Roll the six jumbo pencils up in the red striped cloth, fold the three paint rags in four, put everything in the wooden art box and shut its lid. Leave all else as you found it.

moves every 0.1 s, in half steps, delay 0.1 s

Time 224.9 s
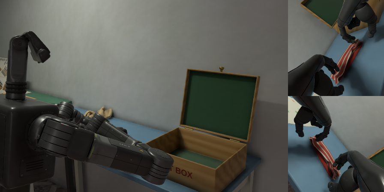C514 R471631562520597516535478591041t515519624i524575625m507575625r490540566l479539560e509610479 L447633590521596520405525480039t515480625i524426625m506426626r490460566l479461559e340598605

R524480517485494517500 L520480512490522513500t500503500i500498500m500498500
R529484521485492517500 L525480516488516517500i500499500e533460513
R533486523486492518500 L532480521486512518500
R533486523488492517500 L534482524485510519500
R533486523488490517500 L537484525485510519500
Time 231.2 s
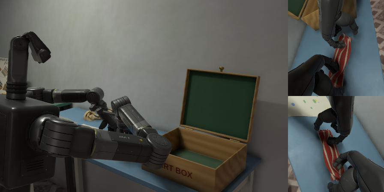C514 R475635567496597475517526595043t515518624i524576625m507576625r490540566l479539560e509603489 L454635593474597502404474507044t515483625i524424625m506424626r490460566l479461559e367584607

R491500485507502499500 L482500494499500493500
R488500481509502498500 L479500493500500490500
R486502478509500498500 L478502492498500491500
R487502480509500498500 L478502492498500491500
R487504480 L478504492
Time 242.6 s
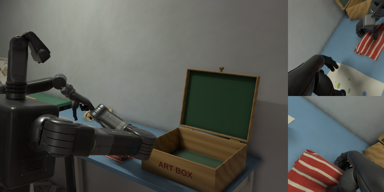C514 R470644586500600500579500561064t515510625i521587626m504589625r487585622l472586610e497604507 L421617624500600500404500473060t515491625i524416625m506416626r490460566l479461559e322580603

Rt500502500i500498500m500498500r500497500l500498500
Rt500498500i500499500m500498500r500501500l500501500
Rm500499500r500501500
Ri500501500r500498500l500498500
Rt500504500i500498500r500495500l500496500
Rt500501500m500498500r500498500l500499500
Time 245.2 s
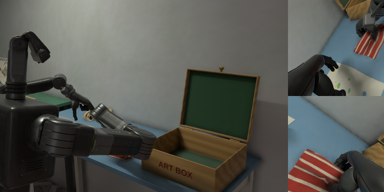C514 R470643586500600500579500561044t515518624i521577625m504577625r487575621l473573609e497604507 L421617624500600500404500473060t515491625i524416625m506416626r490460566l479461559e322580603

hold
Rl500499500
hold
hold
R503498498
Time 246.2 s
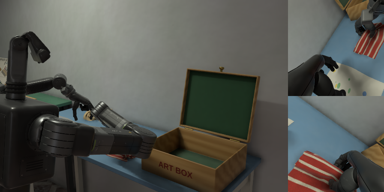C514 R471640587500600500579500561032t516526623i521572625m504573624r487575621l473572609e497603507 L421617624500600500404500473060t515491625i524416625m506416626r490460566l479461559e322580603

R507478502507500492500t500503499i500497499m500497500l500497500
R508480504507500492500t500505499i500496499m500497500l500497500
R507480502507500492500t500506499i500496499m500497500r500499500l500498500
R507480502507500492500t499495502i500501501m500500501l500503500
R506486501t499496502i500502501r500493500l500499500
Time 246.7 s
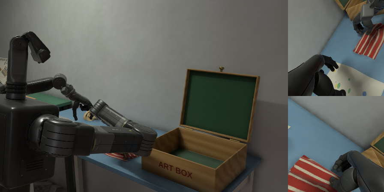C514 R473636588507600505579492561021t516532622i521567624m504569624r487574621l472568609e498601507 L421617624500600500404500473060t515491625i524416625m506416626r490460566l479461559e322580603

Rt499494502m500500501r500496500l500503500
Rt500497500
R500498497
hold
hold
R498498497498500501500t500498500i500502500m500502499r500502500l500502500
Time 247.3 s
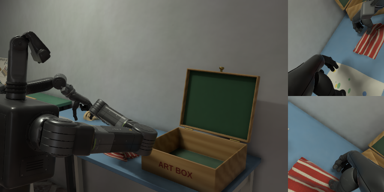C514 R474635588508599506579490561030t515524624i521569625m504569626r487570621l472572609e498600507 L421617624500600500404500473060t515491625i524416625m506416626r490460566l479461559e322580603

R498498497498500504500t500497500i500503500m500503499l500503500
R496498498498500504500t500495500i500505500m500505500r500504500l500505500
R498500497498500504500t500497500i500503500m500503500r500502500l500502500
R495498496498500504500t500494500i500505500m500506500r500506500l500505500
R496498495498500504500t500497500i500502500m500502500r500503500l500502500
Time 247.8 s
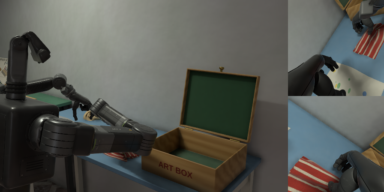C514 R473635588505600504579493561039t515520624i521574625m504574625r487574621l472576609e498601508 L421617624500600500404500473060t515491625i524416625m506416626r490460566l479461559e322580603

R495498496498500504500t500493500i500506500m500506500r500507500l500507500
R498500497497500502500t500498500i500502500m500502500r500502500l500502500
R496500498495500504500t501493500i500507500m500507500r500507500l500507500
R496498498t501498500i500502500m500502500r500502500l500502500
R495498496498500504500t500493500i500507500m500507500r500506500l500506499
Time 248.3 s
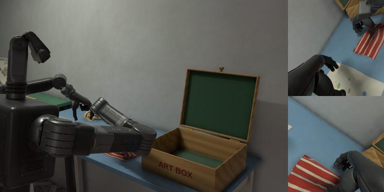C514 R472635588502600501579498561055t515512624i521582625m504582625r487583621l472585610e497601508 L421617624500600500404500473060t515491625i524416625m506416626r490460566l479461559e322580603

R496500495498500504500t500498500i500502500m500502500r500501500l501501499
R499508496t500493500i500507500m500506500r500506500l500505499
R500514497m500505500r500505500l500504500
R500522497m500504500
R500524497l500501500
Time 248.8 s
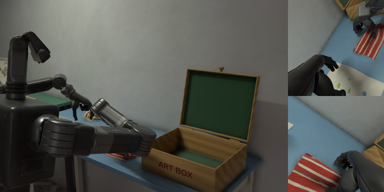C514 R471638588500600500579500561070t515505624i521589625m504589625r487589621l472591609e497602508 L421617624500600500404500473060t515491625i524416625m506416626r490460566l479461559e322580603

R500524497
R500520497
R500514497
R500510497
hold
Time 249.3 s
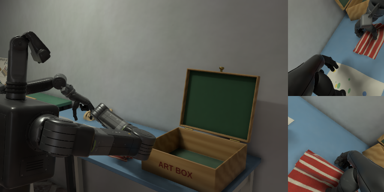C514 R471643587500600500579500561070t515504624i521589625m504589625r487590621l472591609e496605507 L421617624500600500404500473060t515491625i524416625m506416626r490460566l479461559e322580603

hold
hold
hold
hold
R500500500
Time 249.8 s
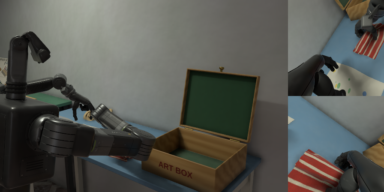C514 R471644587500600500579500561070t515504624i521589625m504589625r487590621l472591609e496605507 L421617624500600500404500473060t515491625i524416625m506416626r490460566l479461559e322580603

R500502500
R500504497
R500502497
hold
hold
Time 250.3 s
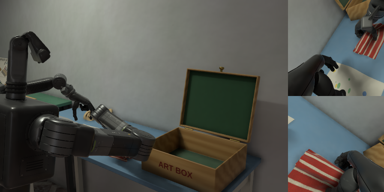C514 R471644588500600500579500561070t515504624i521589625m504589625r487590621l472591609e496606507 L421617624500600500404500473060t515491625i524416625m506416626r490460566l479461559e322580603

hold
R500502497t500502500i500499500r500496500l501496501
Rt500507500i500497500m500498500r500494500l501494501
Rt500509500i500496500l500496500
Rt500510500i500496500m500497500r500497500l500498500
Rt500509500i500496500m500496500r500497500l500498500
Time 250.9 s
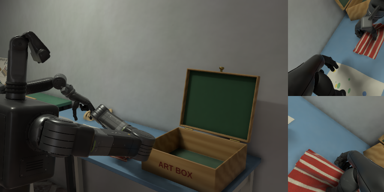C514 R471644588500600500579500561064t515509624i521586625m504588625r487584621l473585609e496606507 L421617624500600500404500473060t515491625i524416625m506416626r490460566l479461559e322580603

R500504497500500500500t500509500i500496500m500495500r500497500l500497500
Ri500496500m500496500r500496500l500496500
Rt501508500i500495500m500496500r500496500l500496500
R502504499500500500500i500495500m500496500r500496500l500497500
Rt501507499i500495500m500496500r500496500l500497500
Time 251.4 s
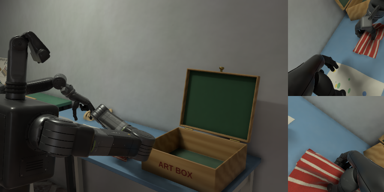C514 R471644588500600500579500561052t515515624i521581625m504582625r487580621l473581609e496606507 L421617624500600500404500473060t515491625i524416625m506416626r490460566l479461559e322580603

Rt501508499i500495500m500497500r500496500l500497500
Rt501508499i500495500m500497500l500497500
R499504496r500497500
Rt500508499i500495499r500497500
Rt500507499i500494499m500497499r500497500l500498500
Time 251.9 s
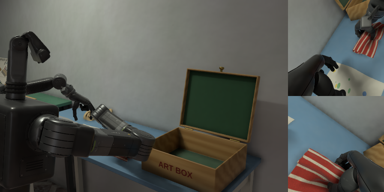C514 R471644588500600500579500561044t516519624i521579626m504578625r487575622l473576609e496606507 L421617624500600500404500473060t515491625i524416625m506416626r490460566l479461559e322581603

Rt500505500i500494500m500497500r500497500
Rt500505500m500497500r500497500l500497500
R500504497i500495500m500497500
Rt500506499i500494499m500497500r500497500l500497500
Rm500497500r501499500
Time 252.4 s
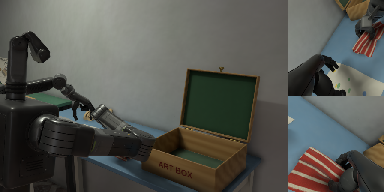C514 R471644588500600500579500561038t515523624i521575625m504575625r487572622l472573609e496606507 L421617624500600500404500473060t515491625i524416625m506416626r490460566l479461559e322580603

Rt500507499m500497500r501498500
Rl500499500
hold
hold
Ri500495500
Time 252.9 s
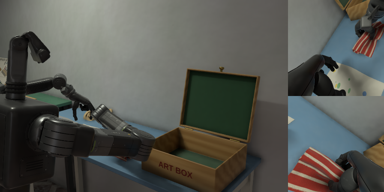C514 R471644588500600500579500561037t515522624i521574625m504574625r488572622l472571609e496606507 L421617624500600500404500473060t515491625i524416625m506416626r490460566l479461559e322580603

hold
hold
Rt500508499i500495499m500497499l500499500
hold
hold
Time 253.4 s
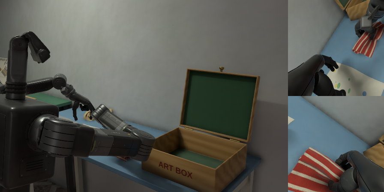C514 R471644588500600500579500561037t515522624i521574625m504573625r488572622l472570609e496606507 L421617624500600500404500473060t515491625i524416625m506416626r490460566l479461559e322580603

hold
hold
hold
hold
hold
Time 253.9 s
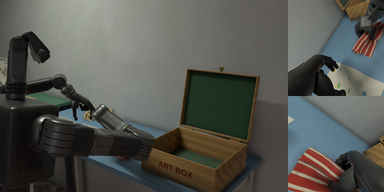C514 R471644588500600500579500561036t515522624i521574625m504573625r488571622l472570609e496606507 L421617624500600500404500473060t515491625i524416625m506416626r490460566l479461559e322580603

hold
hold
hold
hold
hold
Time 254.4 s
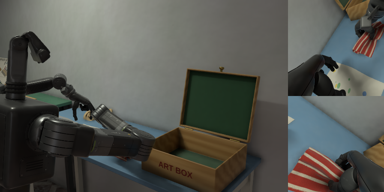C514 R471644588500600500579500561036t515522624i521574625m504573625r488571622l472570609e496606507 L421617624500600500404500473060t515491625i524416625m506416626r490460566l479461559e322580603

hold
hold
hold
hold
hold
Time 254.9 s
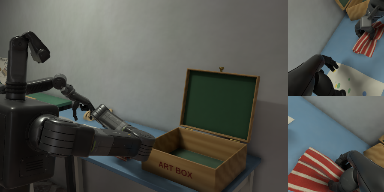C514 R471644588500600500579500561036t515522624i521574625m504573625r488571622l472570609e496606507 L421617624500600500404500473060t515491625i524416625m506416626r490460566l479461559e322580603

hold
hold
hold
hold
hold
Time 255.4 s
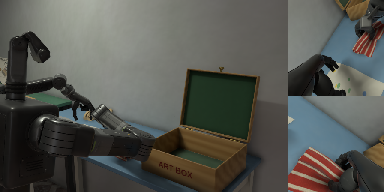C514 R471644588500600500579500561036t515522624i521574625m504573625r488571622l472570609e496606507 L421617624500600500404500473060t515491625i524416625m506416626r490460566l479461559e322580603

hold
hold
hold
hold
hold
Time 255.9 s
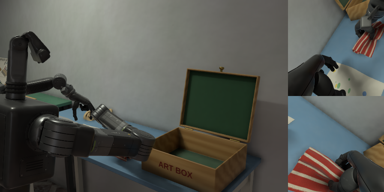C514 R471644588500600500579500561036t515523624i521574625m504573625r488571622l472570609e496606507 L421617624500600500404500473060t515491625i524416625m506416626r490460566l479461559e322580603

hold
R499504496
R499502496
R500498497
R500496497
R500492497
R499488496
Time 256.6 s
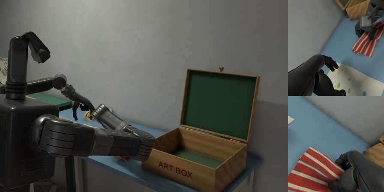C514 R471644588500600500579500561036t516523624i521574625m504573625r488571622l472570609e496605507 L421617624500600500404500473060t515491625i524416625m506416626r490460566l479461559e322580603

R500486497i500495500
R500486497r500498499
R500486497t500507499i500495500m500497500l500499500
R499486498t500506499i500495499m500497500l500498500
R499484498t500506499i500495499m500497500l500498500
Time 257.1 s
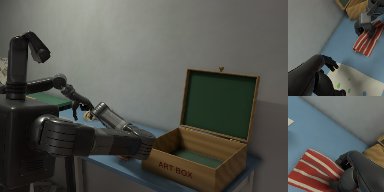C514 R471641587500600500579500561029t515527624i521571626m504571625r488570621l472569609e496604507 L421617624500600500404500473060t515491625i524416625m506416626r490460566l479461559e322580603

R500484497t500506499i500495499m500497500l500497500
hold
Rt500505499m500498500
Rt500506499m500497500l501498500
Ri499496499
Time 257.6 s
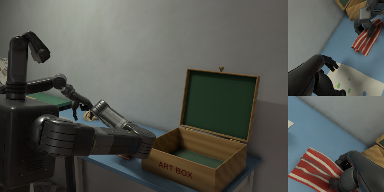C514 R471639587500600500579500561025t515529624i521568625m504569625r488569621l472567610e497604508 L421617624500600500404500473060t515491625i524416625m506416626r490460566l479461559e322580603

Ri499495499
Rt500506498m500497499l500499500
Rl500499500
Rt500505499
hold
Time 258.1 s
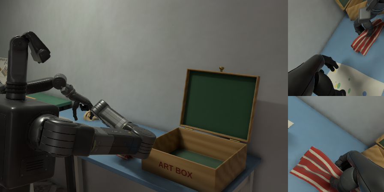C514 R471639587500600500579500561019t516532623i520566625m504566625r488569621l473565610e497604508 L421617624500600500404500473060t515491625i524416625m506416626r490460566l479461559e322580603

hold
Ri500496500l500499500
Rt500504499m500498500
Rt500505499l500498500
Ri500496499
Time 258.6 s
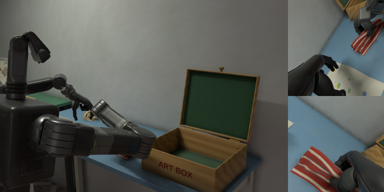C514 R471639587500600500579500561018t516532623i520565625m504565625r488569621l473564610e497604508 L421617624500600500404500473060t515491625i524416625m506416626r490460566l479461559e322580603

Rt500506499m500498500
Ri500495499l500498500
hold
Rt500506498m500498499
Rt500505499r500501500l500499500
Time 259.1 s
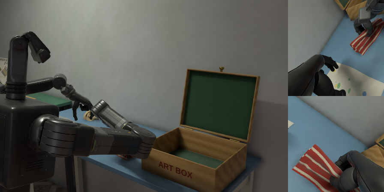C514 R471639587500600500579500561015t516534624i521563625m504564625r488569621l472561610e497604508 L421617624500600500404500473060t515491625i524416625m506416626r490460566l479461559e322580603

hold
Rt500505499i500496499m500498500
Rt500506498
Rl500499499
hold
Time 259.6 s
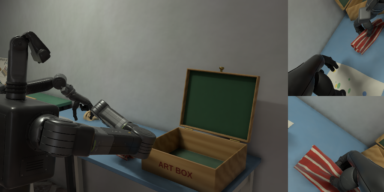C514 R471639587500600500579500561014t516534624i521562625m504563625r488570621l472561610e497604508 L421617624500600500404500473060t515491625i524416625m506416626r490460566l479461559e322580603

hold
hold
hold
hold
hold
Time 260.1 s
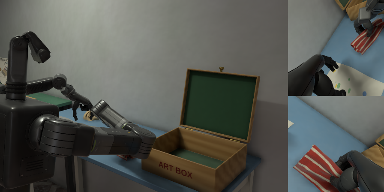C514 R471639587500600500579500561014t516534624i521562625m504562625r488570621l472560609e497604508 L421617624500600500404500473060t515491625i524416625m506416626r490460566l479461559e322580603

hold
hold
hold
hold
hold
